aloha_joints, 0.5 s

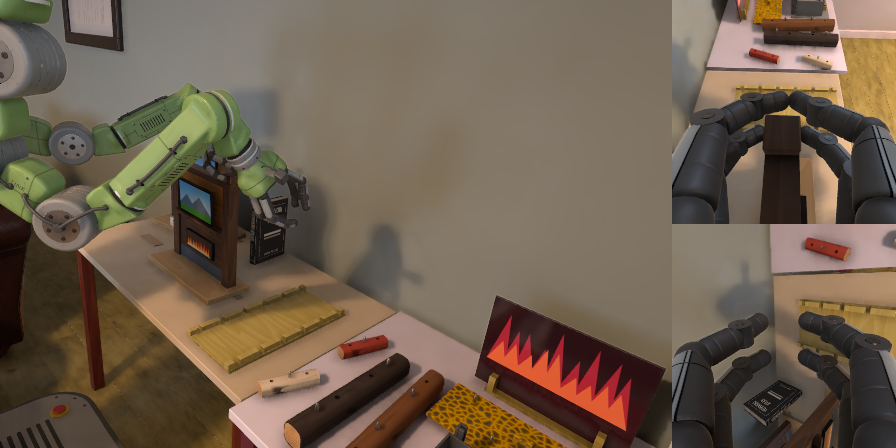R joints 43 -25 66 96 159 121 -72, 468 -439 338, 66 -14 -73, -74 -1 -67, 24, tips 18 -20 146, 18 20 147, -18 20 147, -18 -20 147. L joints -17 4 60 54 89 -114 71, 526 -145 344, 1 -82 -57, -100 -1 0, 0, tips 18 11 142, 18 -4 140, -18 -23 146, -18 21 146. Torso joints 642. Base. Camera -99 -1047 627, 71 61 -35, 68 -72 11
[-0.297, 0.074, 1.050, 0.951, 1.562, -1.995, 1.234, 0.00, 0.018, 0.011, 0.142, 0.018, -0.004, 0.140, -0.018, -0.023, 0.146, -0.018, 0.021, 0.146, 0.749, -0.435, 1.153, 1.673, 2.775, 2.115, -1.257, 0.19, 0.018, -0.020, 0.146, 0.018, 0.020, 0.147, -0.018, 0.020, 0.147, -0.018, -0.020, 0.147, 0.642, 0.000, 0.000, 0.000]

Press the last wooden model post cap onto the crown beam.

[-0.298, 0.068, 1.031, 0.949, 1.548, -1.981, 1.211, 0.00, 0.018, -0.012, 0.127, 0.018, 0.025, 0.117, -0.018, 0.027, 0.114, -0.018, -0.028, 0.114, 0.748, -0.432, 1.154, 1.670, 2.773, 2.115, -1.256, 0.19, 0.018, -0.020, 0.146, 0.018, 0.020, 0.147, -0.018, 0.020, 0.147, -0.018, -0.020, 0.147, 0.641, 0.000, 0.000, 0.000]
